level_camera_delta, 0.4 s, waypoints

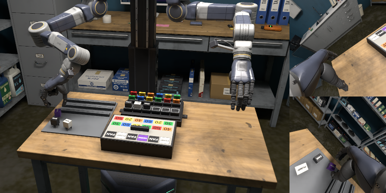R -374 610 1102, 0 100 0, -100 0 -10, 48, tips 15 15 124, 23 79 125, 6 78 126, -10 41 66, -22 39 60. L 318 495 935, -1 100 1, 17 0 99, 96, tips 15 12 123, 21 -106 124, 4 -106 125, -13 -107 122, -28 -104 102. Base. Camera 1566, 0 46 89, 100 0 0

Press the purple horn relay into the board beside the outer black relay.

R500518500500498500488t500506500i500493500m500491500r500500500l500500500 L500500500
